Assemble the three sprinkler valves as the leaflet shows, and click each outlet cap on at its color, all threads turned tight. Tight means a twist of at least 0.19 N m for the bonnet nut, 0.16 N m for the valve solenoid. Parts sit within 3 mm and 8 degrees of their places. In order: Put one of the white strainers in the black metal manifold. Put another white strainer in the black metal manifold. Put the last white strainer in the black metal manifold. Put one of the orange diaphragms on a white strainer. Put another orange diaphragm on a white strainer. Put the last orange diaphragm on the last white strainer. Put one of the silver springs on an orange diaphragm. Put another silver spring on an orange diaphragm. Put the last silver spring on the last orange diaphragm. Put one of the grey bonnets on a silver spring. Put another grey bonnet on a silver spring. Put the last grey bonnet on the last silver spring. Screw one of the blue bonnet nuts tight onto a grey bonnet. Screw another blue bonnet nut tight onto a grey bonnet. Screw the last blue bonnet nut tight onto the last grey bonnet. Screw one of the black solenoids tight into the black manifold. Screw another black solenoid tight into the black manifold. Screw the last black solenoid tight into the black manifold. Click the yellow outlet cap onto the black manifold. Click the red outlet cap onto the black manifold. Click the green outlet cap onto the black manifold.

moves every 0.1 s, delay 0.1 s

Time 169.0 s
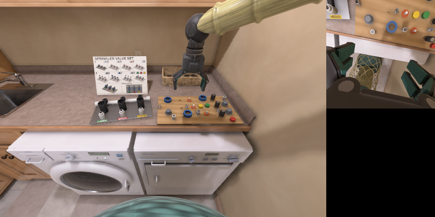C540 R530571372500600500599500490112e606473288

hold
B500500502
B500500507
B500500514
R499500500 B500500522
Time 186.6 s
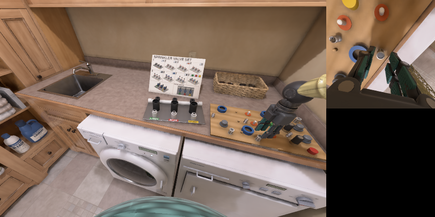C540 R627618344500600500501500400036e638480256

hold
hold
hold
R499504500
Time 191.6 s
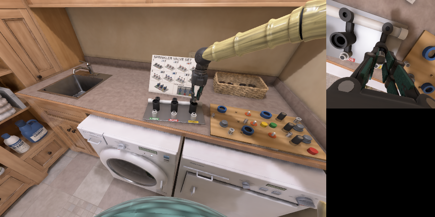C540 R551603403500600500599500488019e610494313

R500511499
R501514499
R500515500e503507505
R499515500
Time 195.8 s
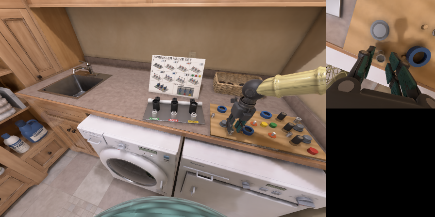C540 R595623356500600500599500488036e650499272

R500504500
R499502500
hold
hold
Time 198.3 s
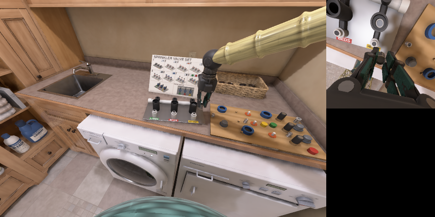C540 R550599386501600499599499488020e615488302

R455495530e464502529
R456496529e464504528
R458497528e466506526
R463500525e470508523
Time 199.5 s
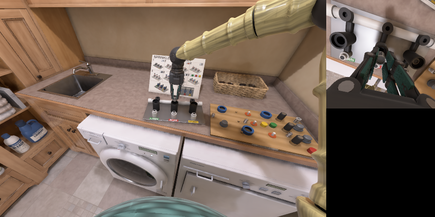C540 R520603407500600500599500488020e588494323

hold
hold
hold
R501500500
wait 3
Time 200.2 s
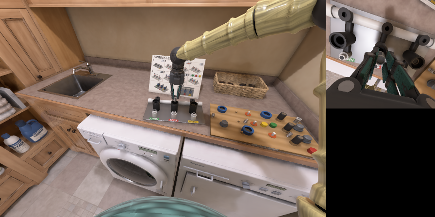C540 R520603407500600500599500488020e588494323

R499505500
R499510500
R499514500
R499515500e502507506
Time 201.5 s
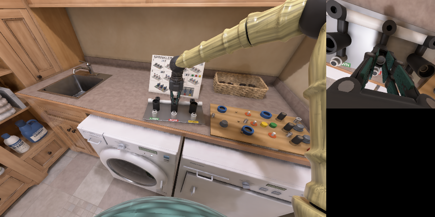C540 R520614407500600500599500488019e588498327

R500501500500500500508
hold
hold
hold
hold
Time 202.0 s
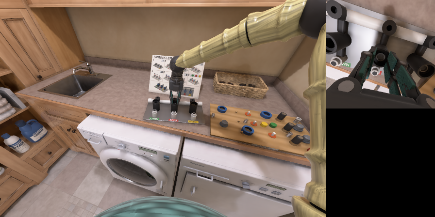C540 R520614407500600500599500488029e588498327

hold
R499501500
R499499500
R499494500
R504491499500502500500
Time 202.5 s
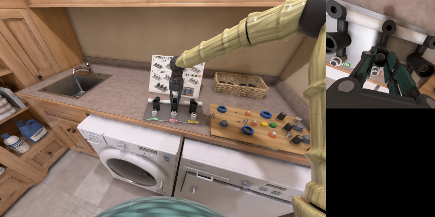C540 R520613407500600500599500488028e588498326

R513492498500506500500
R525494496500511500508
R537495494500517500500e521491484
R545496493500521500500e525490481
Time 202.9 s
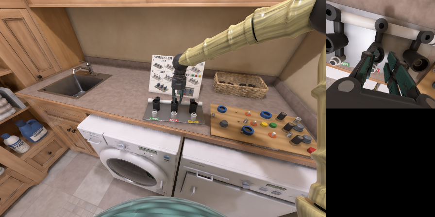C540 R528610406500600500597500476033e593494321

R550498492500524500500e523489480
R552498492500525500500e522489478
R552499491499525500500e521490478
R553498491499524499500e519491479
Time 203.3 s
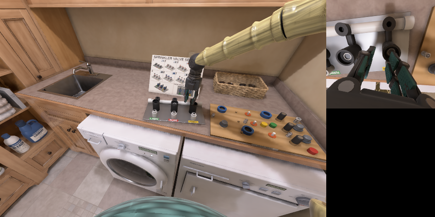C540 R549609402500600500582501443036e603490312

R553498492500524499500e518491480
R554499492500524499500e518492480
R553498492500523499500e517494481
R553499493499521500500
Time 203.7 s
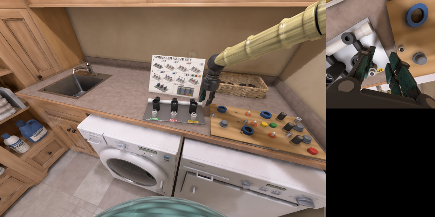C540 R570609399500600500560500420036e610487305

R552499494499519500500
R552500493500518499500e516498484
R551500493500517499500e517499484
R552501492500517499500e516501486
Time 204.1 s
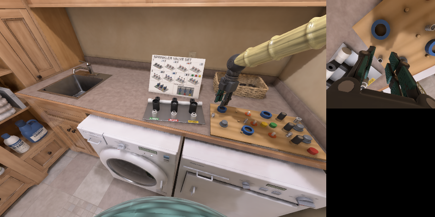C540 R596609395499600500531500405036e620486296

R553501492500517499500e515501486
R553502492500517499500e515502487
R552502492500517499500e514503488
R552501492500517499500e514504489
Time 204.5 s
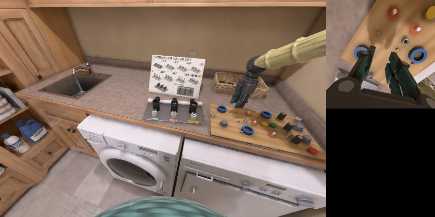C540 R616609392500600500509500400036e625487291

R552501492500517499500e513504490
R552502491500517500500e513505491
R552502491500517500500e513506492
R552501491499517499500e513507493
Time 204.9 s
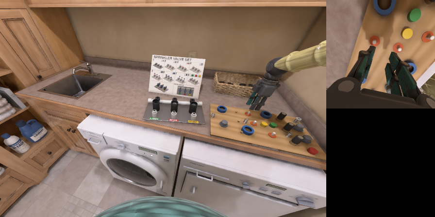C540 R639610388499600500483500402036e632489286

R552501492499517499500
R552502492500517499500
R552503491500517499500e512510496
R552503491500517499500e514512497
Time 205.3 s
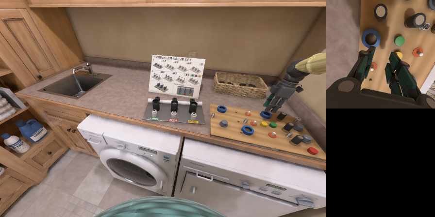C540 R665611384500600500455500411036e639494283

R553504491500517499500e513513499
R551504492500516499500e512513501
R549504492500516499500e512515502
R544505493500515499500
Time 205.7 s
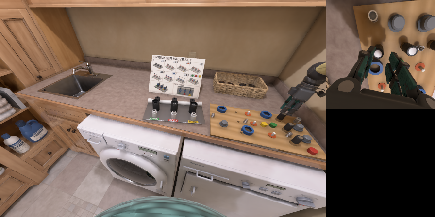C540 R687613380500600500434500425036e645501283

R539506493500513498500
R531506495500510496500
R524507496498508493500
R516506497498506493500
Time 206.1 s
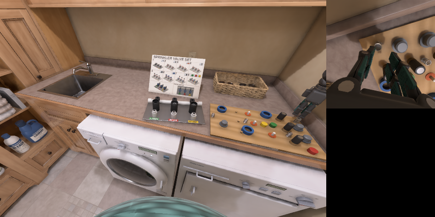C540 R703616377503600499422502438036e646505287

R509506498499503495500e497501506
R504504498500501497500e500501502
R500501500500500498500e499500502
hold
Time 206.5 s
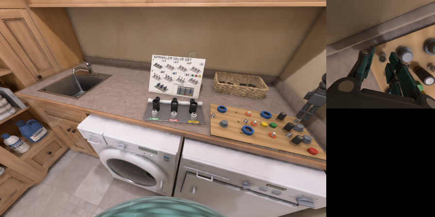C540 R708619376509600497419506442036e645505289

hold
hold
hold
hold
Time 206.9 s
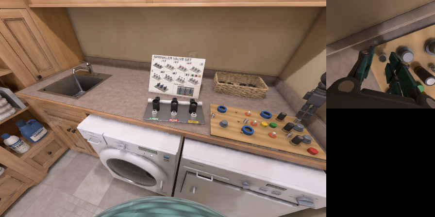C540 R707619377509600497419506441036e645505289

R499499499
hold
R498499499
hold
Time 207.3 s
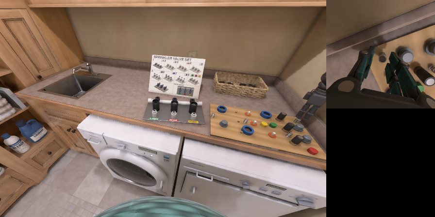C540 R707619377509600497419506441036e645505288

R499499500
R499499500
R498503500500500501500
R496507500
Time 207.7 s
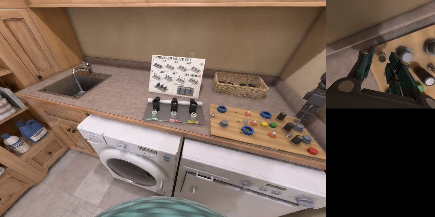C540 R707619377509600497419506441036e645505289

R496510500500500501500
R497510500501500501500
R498508499
R499504499
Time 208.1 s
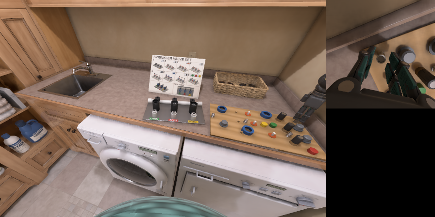C540 R706624377508600498419505441036e646507289

R499501500
hold
R499499500500500500464
hold
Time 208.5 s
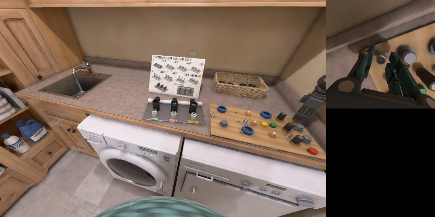C540 R706624377508600498419505441036e646507289

hold
hold
hold
hold
R499492499
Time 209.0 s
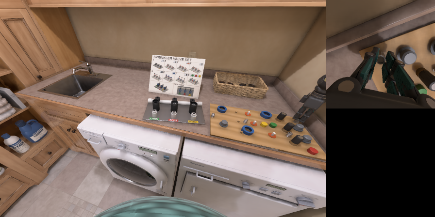C540 R706624377507600498419505441019e646507289

R499484500
R497477500500499501500
R493474501500498502500e500492490
R480475503501494505500e501490485
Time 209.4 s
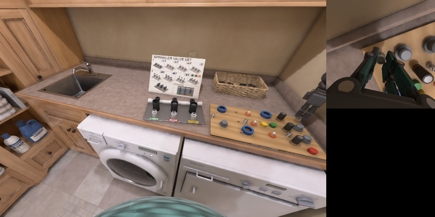C540 R705617377507600498420504440019e645505288

R467478504501489506500e500489484
R456481506501485504500e495485487
R449485507500483502500e490483492
R445488507499482501500e487483496
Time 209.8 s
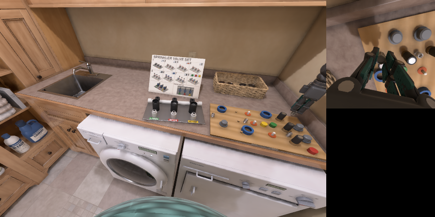C540 R687608379501600500434501425019e643497281

R446491507500482501500e488485497
R447493507500482501500e489487498
R447494507500482500500e489488499
R446496508500482500500e488490502
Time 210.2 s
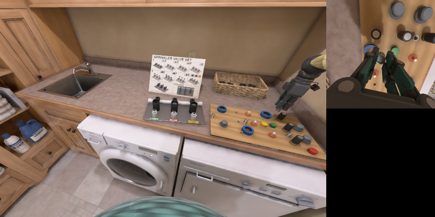C540 R668605382500600500454500411019e639492280

R445495509500482501500e488491503
R445495508500481501500e489492504
R446496507500481501500e489493505
R447496507500482501500e489494506
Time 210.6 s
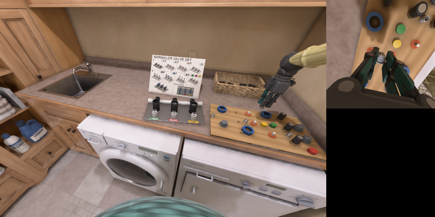C540 R641603386500600500483500401019e632486282

R447496508500482500500e489496507
R446497508500482500500e488496509
R446497507500482501500e487497510
R447497507500481501500e488497511
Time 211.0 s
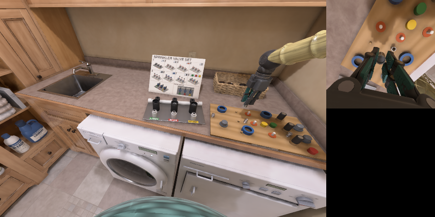C540 R618602390501600500511500401019e626484286

R448498508500481501500e488499513
R448499508500482501500e487499514
R448499508500482501500e486500515
R448499508500482500500e485501516
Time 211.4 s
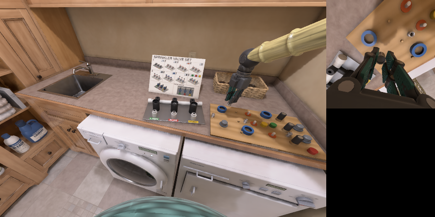C540 R598601393500600500535500406019e621484291

R448500508500483500500e484502517
R447500508500483501500e482502518
R446501508500484501500e481502519
R446500508500484501500e480503519
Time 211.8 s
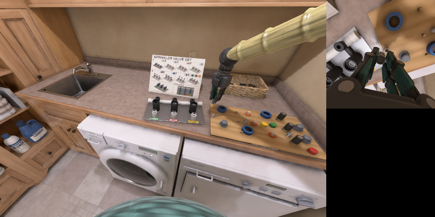C540 R576601397501600500558499418019e613484298

R447500508500485501500e479503519
R447499508500485501500e478504519
R447499508501485501500e476504519
R446500508501486500500e475505519
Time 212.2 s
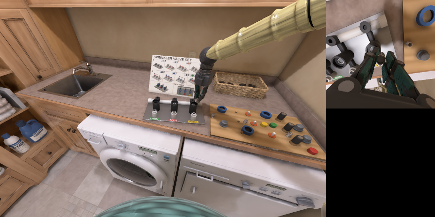C540 R553601400500600499575499434019e603485307

R446500508500486500500e475506520
R446500508500485501500e474507520
R447499508500485501500e473508519
R447499507500486501500e472509518
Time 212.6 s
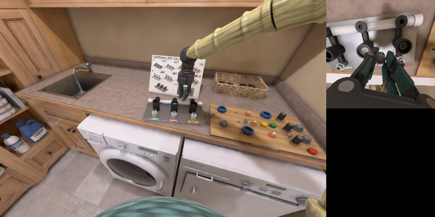C540 R527601404501600499589499455019e588488318

R447500507500486501500e471510518
R448501508501486500500e471511518
R451501508501487500500
R457501506500489501500
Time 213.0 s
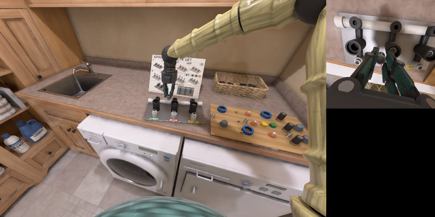C540 R504601408501600500596499474019e575493326

R463501504500490501500
R471502504501492501500e484509510
R477502504501494500500e488509508
R485503502500496500500e491506506
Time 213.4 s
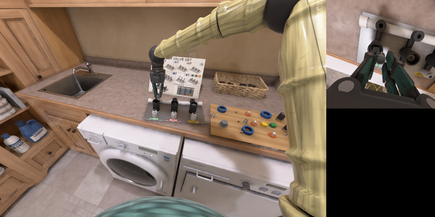C540 R492602410500600500599500485019e568496329

R491502501500497500500
R496501500
hold
R500500500
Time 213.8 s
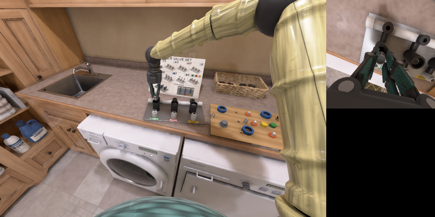C540 R488603410501600500599499489019e565498331

hold
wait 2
R501500500
R501501501
hold
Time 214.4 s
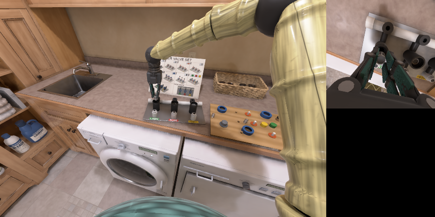C540 R489603411500600500599500489019e565498331

hold
hold
R499504500
R499510501
R499514501
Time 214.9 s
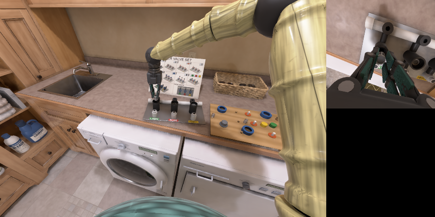C540 R488605411500600500599500488019e564499332

R500514500
R500514499
R500513499
R500510500
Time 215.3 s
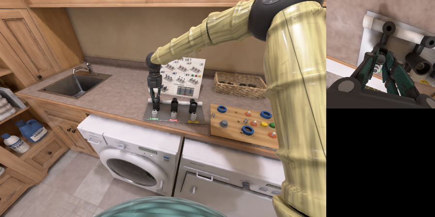C540 R488612411500600500599500488019e563501334

R500507501
hold
hold
hold
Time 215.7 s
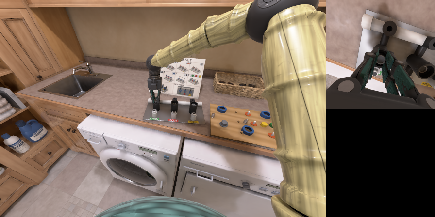C540 R488613411500600500599500489019e563502334

R499500499500500500510
R499500499500500500509
R500500500e504503501
Re504503501
R501497500
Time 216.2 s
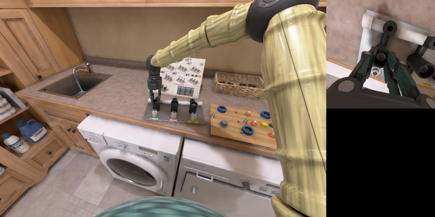C540 R488613411500600500599500489028e564502335

R501489499
R508484496500502500500
R521482492500505500497
R535484488500508500500
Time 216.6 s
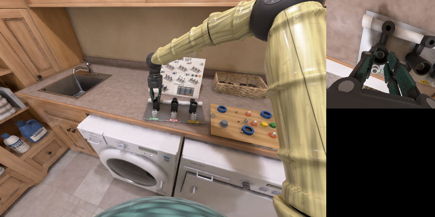C540 R491609410500600500599500486028e568498331

R546488484500511500500e535482480
R551492482500512500500
R553495482499512500500
R552496482499512500500e535485476
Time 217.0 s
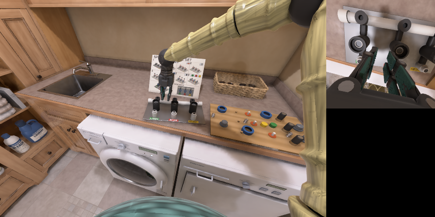C540 R508604404500600501596500473025e579492324

R552497482500512500500e535487476
R553499482500513500500e533488475
R553499482499513499500e531490474
R553499482499512499500e530492473
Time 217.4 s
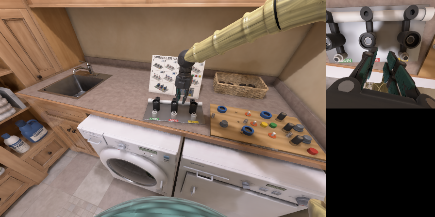C540 R534604395499600501588501453025e597485310

R553500482499512499500e529492473
R553500481499512499500e528493473
R552501482500512499500e527494473
R551501482500512499500e526495473
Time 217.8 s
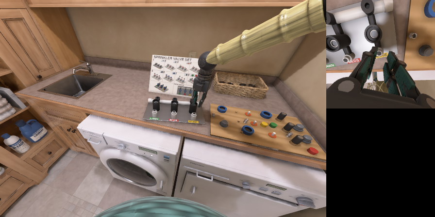C540 R557603387500600500578500438025e610482298

R552502482499513500500e525496473
R553502482499513500500e525498473
R553503482500512499500e524499473
R552503482500512499500e522500473
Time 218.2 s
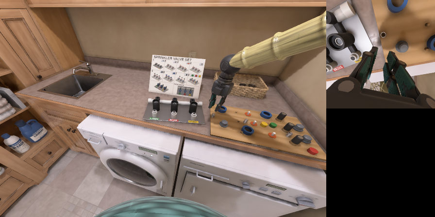C540 R577605380499600500567501426025e619481288

R551504482499512499500e521501474
R552504482499512499500e520502475
R553505483500512499500e519502475
R553505483500512499500e518503476
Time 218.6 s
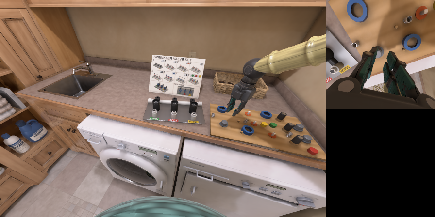C540 R600606372499600500552500415025e630482276

R552506482500512499500e517504477
R552506482500513499500e516504478
R552506482499513499500e515505479
R552507483499512499500e514506481
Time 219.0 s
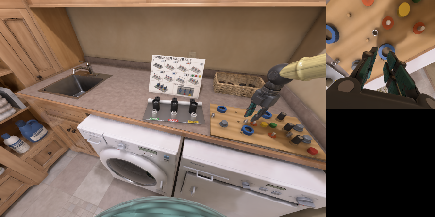C540 R625610363499600500533501406025e640485263

R551509484500511499500e513507483
R546510485500511498500e511506486
R539510487500510498500e510507490
R531511490500507499500e508506495
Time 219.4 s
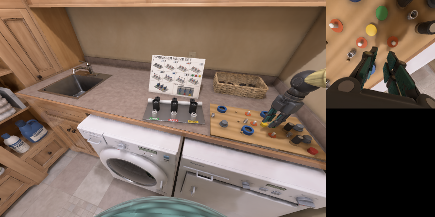C540 R644613356499600500519500402025e645487257

R524512493500505499500e506506499
R516512495499504499500
R508510497
R503506499
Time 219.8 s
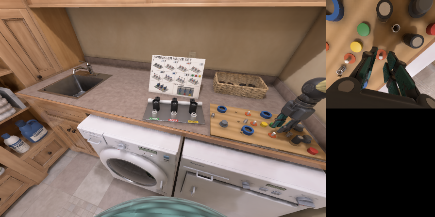C540 R655619353500600500510500401025e648491256

hold
R498499500
R498499500
hold
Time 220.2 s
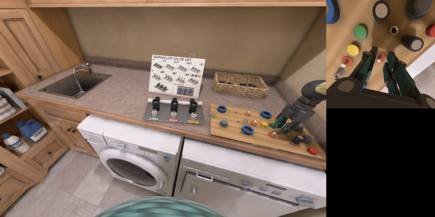C540 R656621352500600499510499400025e648491257

hold
hold
R499499500
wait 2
R499499500
hold
R499500500
R500505500
